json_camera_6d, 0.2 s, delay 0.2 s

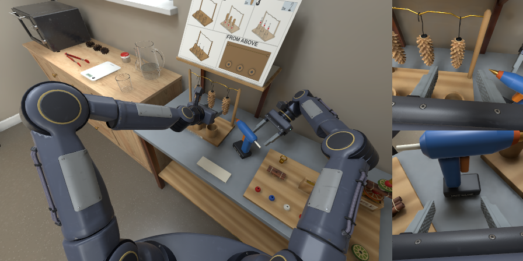R 289 27 764, -68 67 31, -39 -68 62, 74. L 72 -92 727, 55 -25 80, 79 45 -41, 62. Base. Camera 651, 0 -67 -74
{"right": {"position": [0.289, 0.027, 0.764], "rotation": [-0.627, -0.294, -0.722, -0.389, -0.685, 0.616], "gripper": 0.074}, "left": {"position": [0.072, -0.092, 0.727], "rotation": [0.258, -0.858, -0.444, 0.794, 0.450, -0.408], "gripper": 0.062}, "base": [0.000, 0.000, 0.000]}

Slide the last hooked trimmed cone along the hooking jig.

{"right": {"position": [0.289, 0.027, 0.764], "rotation": [-0.628, -0.295, -0.720, -0.387, -0.684, 0.618], "gripper": 0.074}, "left": {"position": [0.069, -0.091, 0.723], "rotation": [0.259, -0.859, -0.442, 0.793, 0.450, -0.410], "gripper": 0.062}, "base": [0.000, 0.000, 0.000]}
